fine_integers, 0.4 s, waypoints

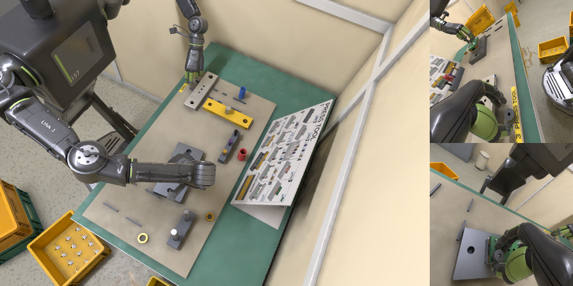R 509 -116 86, 1 0 -100, -94 33 -1, 24, tips 15 26 124, 24 65 126, 6 67 125, -10 40 66, -21 39 60. L 303 328 44, 0 0 -100, -34 94 0, 36, tips 15 -21 125, 24 -72 126, 6 -72 125, -10 -40 66, -21 -39 60. Base. Camera 719 -380 972, -16 44 -88, 89 46 7
50903,-11574,8614,-18114,25616,-71,2438,1491,2637,12409,2411,6473,12551,584,6679,12503,-972,3989,6594,-2131,3882,5983,30300,32842,4445,5431,-30917,-63,3598,1539,-2112,12455,2361,-7217,12568,591,-7201,12531,-986,-3997,6559,-2143,-3886,5953,0,0,0

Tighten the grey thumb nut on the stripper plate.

50913,-11558,8605,-18118,25617,-72,562,1504,3136,12384,2309,5892,12464,584,6159,12503,-974,3981,6593,-2077,3873,5904,30295,32826,4454,5431,-30917,-59,3605,1562,-2062,12456,2365,-7296,12569,594,-7195,12535,-987,-4006,6512,-2125,-3887,5956,-23,12,0
